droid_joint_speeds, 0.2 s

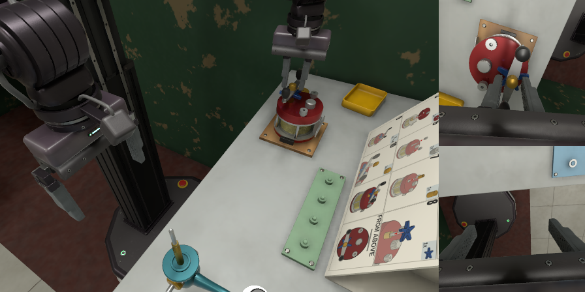R joints -49 -8 9 133 -14 -83 2, 209 -243 177, 0 0 -100, 0 -100 0, 110. L joints -18 -4 7 109 -50 -92 -36, 337 195 144, 0 0 -100, -98 -20 0, 28. Torso joints 916. Base. Camera 485 -369 489, -39 60 -70, 86 51 -3

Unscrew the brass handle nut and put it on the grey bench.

[0.00, 0.00, 0.00, 0.00, 0.00, 0.00, 0.00, 0.00, 0.17, -0.13, 0.23, -0.14, -0.96, -0.07, -1.51, 0.74, 0.000, 0.000, 0.000, 0.00]
